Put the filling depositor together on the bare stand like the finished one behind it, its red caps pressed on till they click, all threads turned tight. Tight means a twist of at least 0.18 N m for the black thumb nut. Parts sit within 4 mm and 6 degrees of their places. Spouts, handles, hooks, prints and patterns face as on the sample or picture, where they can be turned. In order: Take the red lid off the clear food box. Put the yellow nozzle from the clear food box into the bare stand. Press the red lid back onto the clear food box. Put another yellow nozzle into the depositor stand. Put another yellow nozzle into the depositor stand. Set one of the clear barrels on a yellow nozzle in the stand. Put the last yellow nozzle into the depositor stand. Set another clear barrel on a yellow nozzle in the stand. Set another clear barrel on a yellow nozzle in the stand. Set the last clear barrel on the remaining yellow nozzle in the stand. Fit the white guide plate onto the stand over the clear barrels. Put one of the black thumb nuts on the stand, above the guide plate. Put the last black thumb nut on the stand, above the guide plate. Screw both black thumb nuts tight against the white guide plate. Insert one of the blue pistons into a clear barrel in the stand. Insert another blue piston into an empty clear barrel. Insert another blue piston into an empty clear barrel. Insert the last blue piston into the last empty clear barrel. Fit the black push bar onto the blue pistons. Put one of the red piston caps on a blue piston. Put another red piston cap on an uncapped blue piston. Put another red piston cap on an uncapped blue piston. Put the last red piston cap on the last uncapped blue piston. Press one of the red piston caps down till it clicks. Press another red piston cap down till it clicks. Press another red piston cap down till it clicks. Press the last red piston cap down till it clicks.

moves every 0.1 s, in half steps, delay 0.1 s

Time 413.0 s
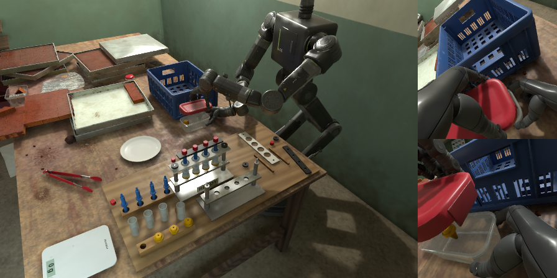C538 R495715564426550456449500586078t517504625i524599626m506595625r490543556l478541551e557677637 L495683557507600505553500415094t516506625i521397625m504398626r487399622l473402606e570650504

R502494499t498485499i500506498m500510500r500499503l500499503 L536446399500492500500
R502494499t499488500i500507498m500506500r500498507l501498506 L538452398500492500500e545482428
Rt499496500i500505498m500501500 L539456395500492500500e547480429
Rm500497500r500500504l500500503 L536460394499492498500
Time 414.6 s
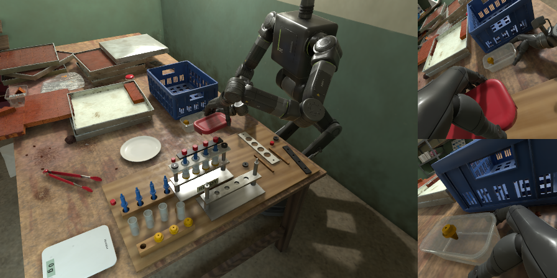C538 R495715563426550456449500586093t515493624i524601625m506601625r490540566l478539559e557677637 L515667499507600506565500424094t515506625i521397625m504398626r487399622l473402606e598641470

R530472519t500509500i500492500m500492500
R555446535500496500500t500512500i500488500m500488500e532514552
R553420536500484500500t500511500i500488500m500488500e541516574
R529408526501470502500t500511500i500489500m500488500e517502578 L502496504
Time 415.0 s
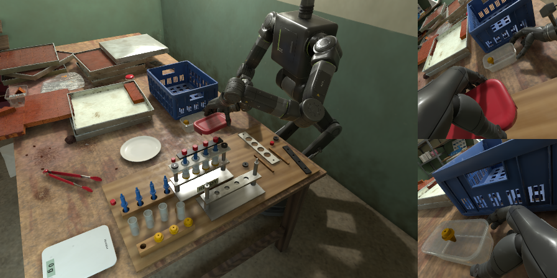C538 R502708567427551454447500585072t515503625i524590625m506591625r490540566l478539559e559678642 L515667499507600506565500424094t515506625i521397625m504398626r487399622l473402606e598641470

R502420510507464501500t500512500i500488500m500488500
R487442499513466501500t500511500i500488500m500488500
R479466492522472501500t500510500i500490500m500490500
R479482492529474502500t500503500i500495500m500495500
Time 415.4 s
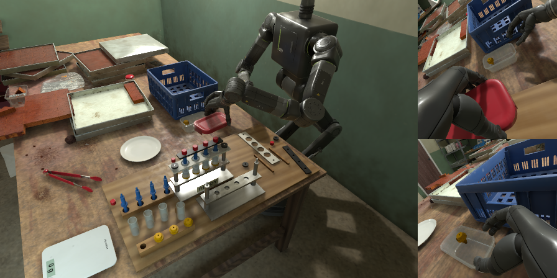C538 R503694568439554442429495571044t515517625i524575626m506576625r490540566l478539559e559677654 L515667499507600506565500424094t515506625i521397625m504398626r487399622l473402606e598641470

R480490489532476503500t500503500i500497500m500497500 Lt498454500r501509501
R480492489532476503500t500500499m500499500e460474504
R477494488533476501500t500508499i500495499m500496499r500501499l501500499e457472502
R474494490533476501500t500502500i501500500m500499500r500501500l501500500
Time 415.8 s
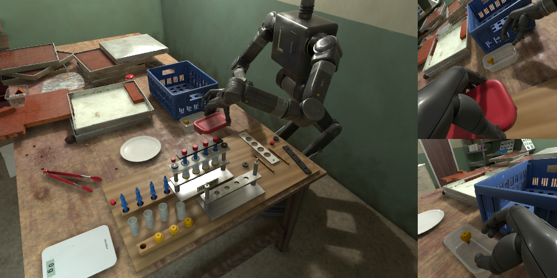C538 R499693566447565446419480555036t515520624i524571625m506571625r490540566l478539559e552673656 L515667499507600506565500424094t514507624i521398625m504399626r487399622l473402606e598641470

R475498487531476501500t500505499i500498499m500497499r500500499
R475496487531476501500t500498500i500502500m500502500r500500501l500500501
R475496487533478501500 Lt502453500i499527503m501513500
R476496486533478501500t500498501m500502501
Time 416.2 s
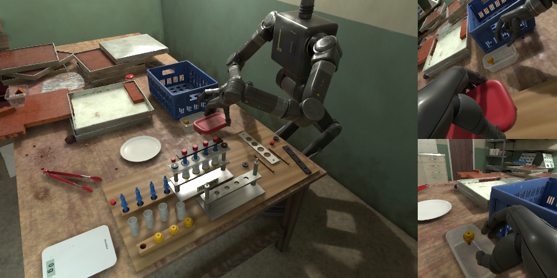C538 R494693563455577454412469535031t515524624i524570625m506570625r490540566l479539559e544668656 L515667499507600506565500424094t513507624i521398625m504399626r487399622l473402606e598641470

R476496485532476503500e463470490
R476496485532476503500r500500499e463466490
R475496487533476501500e464466488
R476496486533476501500e468470486
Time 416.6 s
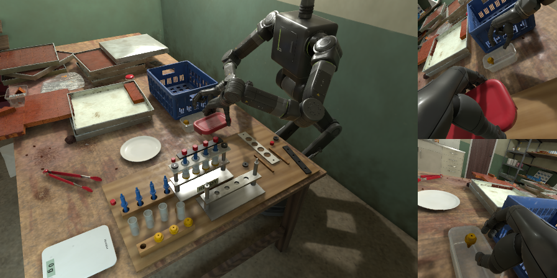C538 R488693560461586468408462510033t515523625i524571625m506571626r490540566l479539560e535660653 L515667499507600506565500424093t514507624i521398625m504399626r487399622l473402606e598641470

R478498486531476501500e469470485
R477496484531476501500
R476498486531476501500
R477500488531476501500
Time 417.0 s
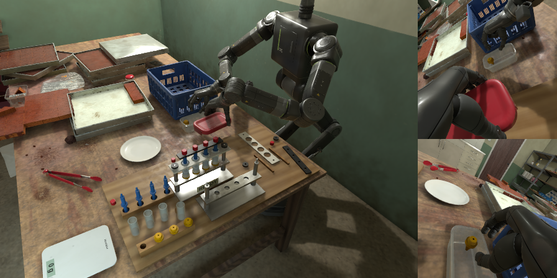C538 R484693558464591480408462489033t515523625i524571625m506571626r490540566l479539560e531656650 L515667499507600506565500424093t514507624i521398625m504399626r487399622l473402606e598641470

R479502487534478503500 Lt502453500r500509502
R479502487531478501500
R475510489525482502500
R468522492518486501500
